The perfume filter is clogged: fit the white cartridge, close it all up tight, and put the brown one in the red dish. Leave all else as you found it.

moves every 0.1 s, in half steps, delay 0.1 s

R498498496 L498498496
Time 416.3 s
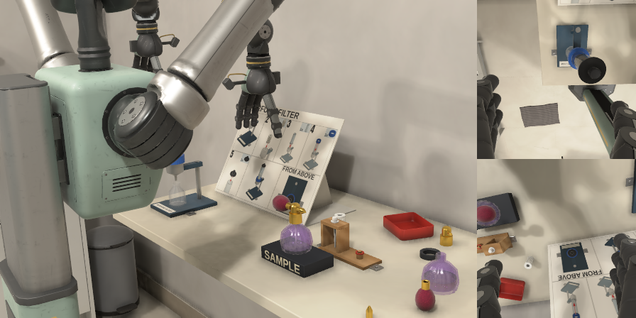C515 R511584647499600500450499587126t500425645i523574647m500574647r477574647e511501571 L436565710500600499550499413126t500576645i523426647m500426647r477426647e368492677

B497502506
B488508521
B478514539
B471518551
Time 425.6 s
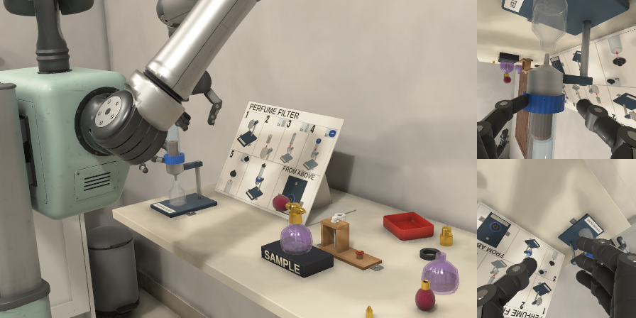C515 R472579652503594534401500511046t500467645i523531646m500531646r477531646e505495562 L444616706584537461542501591059t500533644i523401632m500456646r477401632e319560696

L543496472t500504501m500513501
L552498486m500515500
L552500494m500516500
L520500461m500515500
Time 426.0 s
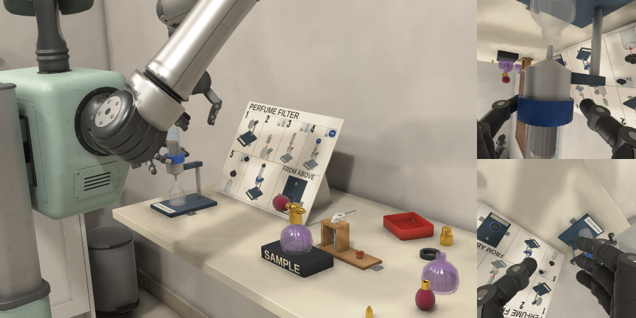C515 R472579651504594534401500511046t500467645i523531646m500531646r477531646e505495562 L453616701584537461542500591064t500537645i523399630m500456647r477399630e323565699

L481500427m500514499
L459498456m500504500
L456496509i500499499m500496500r500499499
L448496520t500493499m500493500
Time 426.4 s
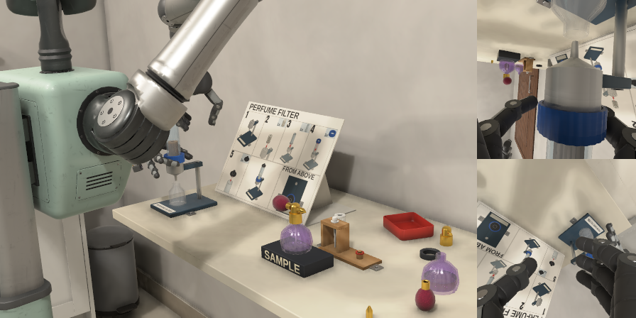C515 R472579652503594534401500511046t500467645i523531646m500531646r477531646e505495563 L453616694585538462541500591057t500545645i523399630m500470646r477399630e320562697

L442496515t500491499
L439498495t500490499
L446496488t500489499
L492496529t500488499
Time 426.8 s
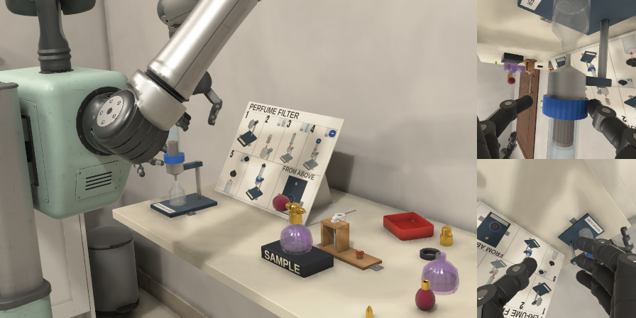C515 R472579652503594534401500511046t500467645i523531646m500531646r477531646e505495562 L441616698585538462541500591064t500545645i523399631m500464646r477399631e315554693

L539496572t500490499
L551498551t500498500
L534500496t500503500i500498498r500498498
L519496480t500504501
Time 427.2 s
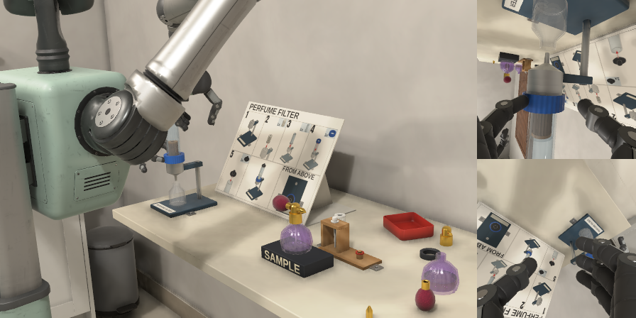C515 R472579652503594534401500511046t500467645i523531646m500531646r477531646e505495562 L444616707584537461542501591060t500534644i523399631m500457646r477399631e319560696

Lm500511501
Lm500513500
Lt500501500m500514500
Lt500501500m500516500
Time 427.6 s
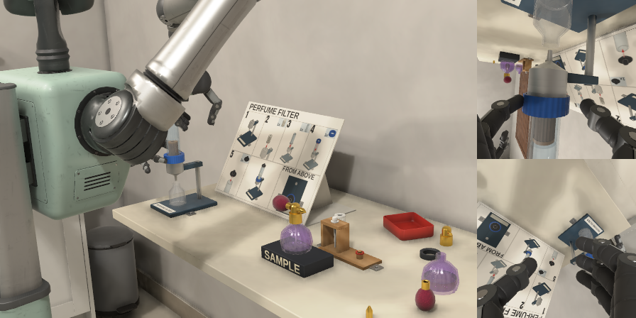C515 R472579652503594534401500511046t500467645i523531646m500531646r477531646e505495562 L446615704584537461542500591066t500538645i523400631m500455646r477400631e319560696

Lm500518500
Lm500519499
L503498500m500520499
L507498498m500521498
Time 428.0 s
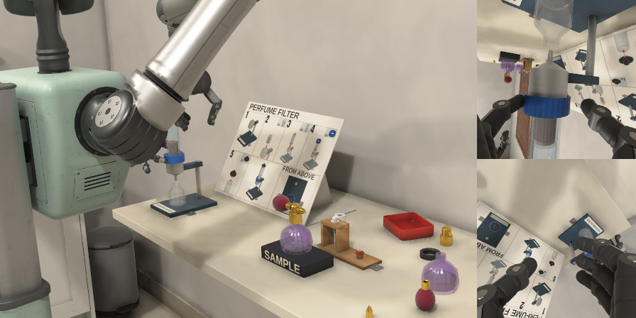C515 R472579652504594534401500511046t500467645i523531646m500531646r477531646e505495563 L446615704584537461542500591065t500538645i523400631m500456647r477400631e319560696

L522498491m500522498
L539498487m500523498
L554498495m500524497
L552500497m500524497
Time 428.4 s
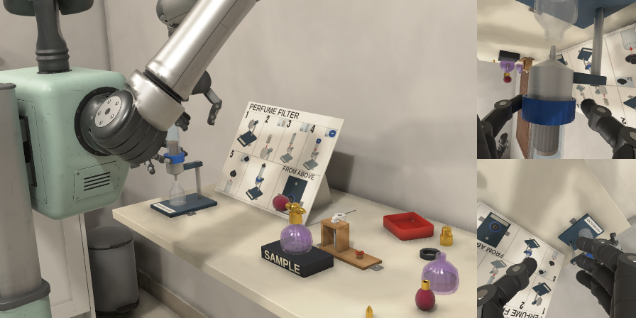C515 R472579652504594534401500511046t500467645i523531646m500531646r477531646e505495563 L450615701584537460543501590064t500538645i523400631m500457647r477400631e321563697

L516500460m500523496
L475500433
L458498463m500503499r500497497
L455496513i500497497m500487502
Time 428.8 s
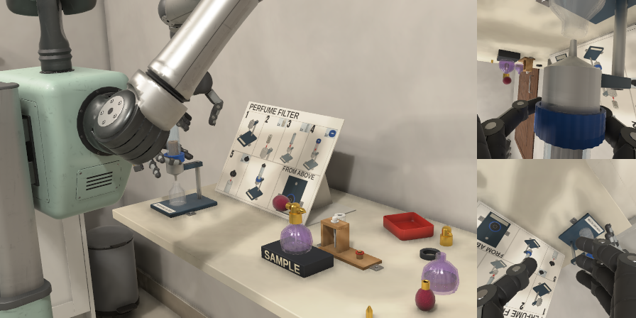C515 R472579652503594534401500511046t500467645i523531646m500531646r477531646e505495563 L453616694585538462541500591046t500544645i523400631m500480644r477400631e321564698

L447496519t500493500m500484503
L442496512t500492500m500486502
L439498492t500490499e467462474
Re493494502 L450498489t500489499m500497500e477472478
